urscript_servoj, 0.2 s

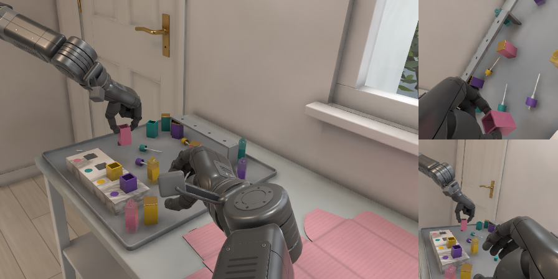R joints 57 78 -54 114 148 -38 -41, 431 -185 158, -9 71 -70, 66 57 50, 36, tips 15 21 124, 21 72 125, 4 72 125, -12 73 122, -28 75 109. L joints 116 42 -113 112 56 -68 63, 548 177 97, 6 25 -97, -97 22 0, 12, tips 15 -27 124, 16 -64 125, 6 -45 63, -10 -42 56, -22 -42 51. Torso joints 186. Base. Camera 149 -551 472, 62 65 -44, 74 -67 5
servoj([0.9879, 1.3559, -0.9365, 1.9926, 2.5755, -0.6684, -0.7107]) # right
rq_move(158) # right
set_thumb([0.015, 0.021, 0.124]) # right
set_index([0.021, 0.072, 0.125]) # right
set_middle([0.004, 0.072, 0.125]) # right
set_ring([-0.012, 0.073, 0.122]) # right
set_little([-0.028, 0.075, 0.109]) # right
servoj([2.0246, 0.7336, -1.9643, 1.9595, 0.9838, -1.1786, 1.0920]) # left
rq_move(222) # left
set_thumb([0.015, -0.027, 0.124]) # left
set_index([0.016, -0.064, 0.125]) # left
set_middle([0.006, -0.045, 0.063]) # left
set_ring([-0.010, -0.042, 0.056]) # left
set_little([-0.022, -0.042, 0.051]) # left
set_torso([0.186])
set_base([0.000, 0.000, 0.0000])

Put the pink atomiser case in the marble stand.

servoj([0.9953, 1.3599, -0.9335, 1.9978, 2.5739, -0.6691, -0.7021]) # right
set_thumb([0.015, 0.021, 0.125]) # right
set_index([0.021, 0.072, 0.126]) # right
set_little([-0.027, 0.075, 0.109]) # right
servoj([2.0706, 0.7652, -1.9756, 2.1474, 0.9792, -1.3648, 1.3159]) # left
rq_move(255) # left
set_thumb([0.017, -0.042, 0.120]) # left
set_index([0.017, -0.051, 0.121]) # left
set_middle([0.006, -0.045, 0.062]) # left
set_little([-0.021, -0.041, 0.052]) # left
set_torso([0.183])
set_base([0.000, 0.000, -0.0001])
